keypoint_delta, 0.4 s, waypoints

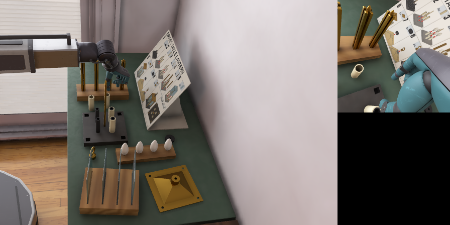R -102 936 1149, -13 98 -12, 61 18 77, 22, tips 15 19 122, 15 76 123, 6 36 85, -9 31 77, -18 32 69. Base. Camera 1906, 10 67 73, 99 -15 0

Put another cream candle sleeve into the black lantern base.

R399528568563488450569483432t500501500i500500500m500500501r500500500l500500500 B500500500
